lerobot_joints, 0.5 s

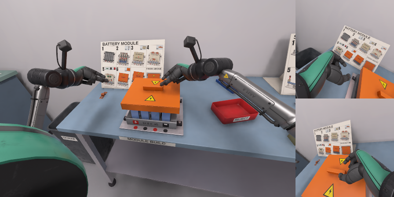R joints 81 -4 -66 61 -105 44 -128, 552 282 177, -31 73 -61, 92 38 -1, 20, tips 15 23 125, 15 72 125, 6 44 74, -10 40 66, -21 39 60. L joints -7 33 55 130 47 -76 69, 424 507 198, 74 -34 -59, -42 -91 0, 15, tips 15 -25 125, 15 -67 125, 6 -44 74, -10 -40 66, -22 -39 59. Torso joints 229. Base. Head 35 30. Camera 137 51 444, 63 49 -60, 57 -82 -8
{"right_j1.pos": 81.4, "right_j2.pos": -4.5, "right_j3.pos": -65.8, "right_j4.pos": 61.4, "right_j5.pos": -104.8, "right_j6.pos": 43.7, "right_j7.pos": -128.4, "right_grip.pos": 21, "right_thumb_x.pos": 15.3, "right_thumb_y.pos": 22.7, "right_thumb_z.pos": 124.7, "right_index_x.pos": 15.2, "right_index_y.pos": 72.5, "right_index_z.pos": 125.4, "right_middle_x.pos": 6.2, "right_middle_y.pos": 43.6, "right_middle_z.pos": 74.2, "right_ring_x.pos": -9.7, "right_ring_y.pos": 40.3, "right_ring_z.pos": 66.3, "right_little_x.pos": -21.4, "right_little_y.pos": 38.7, "right_little_z.pos": 59.7, "left_j1.pos": -6.7, "left_j2.pos": 33.3, "left_j3.pos": 55.0, "left_j4.pos": 130.2, "left_j5.pos": 46.7, "left_j6.pos": -75.8, "left_j7.pos": 68.7, "left_grip.pos": 16, "left_thumb_x.pos": 14.9, "left_thumb_y.pos": -25.4, "left_thumb_z.pos": 124.7, "left_index_x.pos": 15.3, "left_index_y.pos": -67.2, "left_index_z.pos": 125.0, "left_middle_x.pos": 6.4, "left_middle_y.pos": -43.6, "left_middle_z.pos": 74.5, "left_ring_x.pos": -10.1, "left_ring_y.pos": -40.0, "left_ring_z.pos": 66.1, "left_little_x.pos": -21.6, "left_little_y.pos": -39.0, "left_little_z.pos": 59.4, "t1.pos": 229.3, "forward.pos": 0.0, "left.pos": 0.0, "turn_left.pos": 0.0, "pan.pos": 34.8, "tilt.pos": 30.4}

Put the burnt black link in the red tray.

{"right_j1.pos": 83.5, "right_j2.pos": -4.9, "right_j3.pos": -75.4, "right_j4.pos": 60.0, "right_j5.pos": -99.5, "right_j6.pos": 36.5, "right_j7.pos": -126.7, "right_grip.pos": 7, "right_thumb_x.pos": 15.4, "right_thumb_y.pos": 32.3, "right_thumb_z.pos": 124.7, "right_index_x.pos": 15.4, "right_index_y.pos": 62.9, "right_index_z.pos": 125.5, "right_middle_x.pos": 6.1, "right_middle_y.pos": 43.6, "right_middle_z.pos": 74.3, "right_ring_x.pos": -9.7, "right_ring_y.pos": 40.2, "right_ring_z.pos": 66.8, "right_little_x.pos": -21.1, "right_little_y.pos": 38.8, "right_little_z.pos": 59.8, "left_j1.pos": -6.7, "left_j2.pos": 33.2, "left_j3.pos": 55.0, "left_j4.pos": 130.2, "left_j5.pos": 46.7, "left_j6.pos": -75.7, "left_j7.pos": 68.7, "left_grip.pos": 16, "left_thumb_x.pos": 14.8, "left_thumb_y.pos": -25.4, "left_thumb_z.pos": 124.7, "left_index_x.pos": 15.1, "left_index_y.pos": -67.5, "left_index_z.pos": 125.0, "left_middle_x.pos": 6.3, "left_middle_y.pos": -43.6, "left_middle_z.pos": 74.5, "left_ring_x.pos": -9.9, "left_ring_y.pos": -40.1, "left_ring_z.pos": 65.7, "left_little_x.pos": -21.4, "left_little_y.pos": -39.1, "left_little_z.pos": 59.4, "t1.pos": 229.9, "forward.pos": 0.0, "left.pos": -0.2, "turn_left.pos": 0.0, "pan.pos": 34.8, "tilt.pos": 30.4}
